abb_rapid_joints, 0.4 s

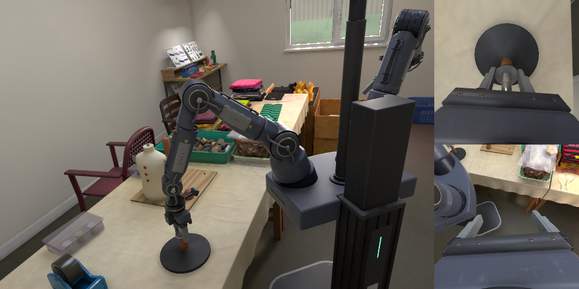R joints 111 -2 54 103 25 90 47, 280 -382 407, 23 65 -73, 94 -33 0, 110. L joints 84 33 -3 103 0 23 24, 86 597 90, 0 0 -100, -94 -35 0, 47. Torso joints 585. Base. Camera -765 636 816, 88 -22 -41, -29 -95 -11
T_ROB_R: MoveAbsJ [110.8,-2.0,53.6,102.9,24.6,89.6,46.9], vmax, fine, tool0;
T_ROB_R: g_MoveTo 110.0;
T_ROB_L: MoveAbsJ [84.3,33.1,-2.6,103.4,0.3,23.3,24.2], vmax, fine, tool0;
T_ROB_L: g_MoveTo 47.2;
Set_torso [585.1];
Set_base [0.0,0.0,0.0];

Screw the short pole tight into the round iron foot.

T_ROB_L: MoveAbsJ [84.4,33.2,-2.5,103.3,0.0,23.3,23.5], vmax, fine, tool0;
T_ROB_L: g_MoveTo 72.3;
Set_base [0.0,-0.1,0.0];
